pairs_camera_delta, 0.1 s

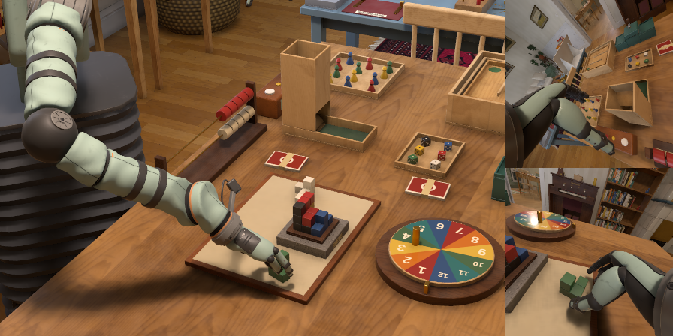R 44 182 1569, 40 53 75, 70 35 -62, 36, tips 13 6 104, 13 72 106, 5 36 62. L 40 -392 1933, 4 84 53, -96 19 -22, 81, tips 13 10 103, 18 -89 104, 3 -89 105. Base. Camera 1038, -5 -84 -53

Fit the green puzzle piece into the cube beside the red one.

R: position x=+3 y=+10 z=+9 rotation rx=+0.0 ry=+0.6 rz=-0.1 grip=-7 thumb thumb_x=+0 thumb_y=+5 thumb_z=+0 index index_x=+0 index_y=-4 index_z=+0 middle middle_x=+0 middle_y=+0 middle_z=+0 | L: position x=+0 y=+0 z=+0 rotation rx=+0.0 ry=+0.0 rz=-0.1 | base forward=+0 left=+0 turn_left=+0.0
